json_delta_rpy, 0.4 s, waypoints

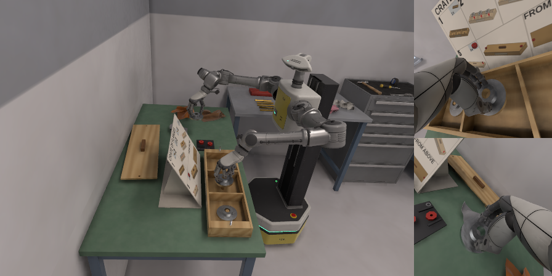R 666 -30 152, 0 0 -100, 94 34 -1, 40, tips 13 19 134, 27 75 135, 7 76 135, -11 47 60. L 564 524 83, 0 0 -100, -94 -34 0, 40, tips 13 -18 134, 26 -75 135, 7 -73 136, -11 -46 60. Base. Camera 796 1478 866, -12 -85 -51, -99 10 7

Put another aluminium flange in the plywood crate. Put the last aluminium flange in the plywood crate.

{"right": {"position": {"x": 0.0, "y": 0.1, "z": 0.7}, "rotation": {"roll": 0.1, "pitch": 0.1, "yaw": -0.4}, "grip": 0.25, "thumb": {"thumb_x": -2.1, "thumb_y": 25.9, "thumb_z": -6.6}, "index": {"index_x": -2.9, "index_y": -12.9, "index_z": -4.0}, "middle": {"middle_x": -0.5, "middle_y": -12.0, "middle_z": -4.2}, "ring": {"ring_x": 0.5, "ring_y": -0.4, "ring_z": 0.5}}, "left": {"position": {"x": -1.9, "y": -0.2, "z": -19.2}, "rotation": {"roll": 0.2, "pitch": -0.4, "yaw": 0.0}, "grip": 0.24, "thumb": {"thumb_x": -5.0, "thumb_y": -27.0, "thumb_z": -7.0}, "index": {"index_x": -1.9, "index_y": 13.3, "index_z": -3.4}, "middle": {"middle_x": 0.2, "middle_y": 12.9, "middle_z": -4.9}, "ring": {"ring_x": 0.0, "ring_y": 0.8, "ring_z": 0.7}}, "base": {"forward": -0.3, "left": -0.6, "turn_left": 0.0}}
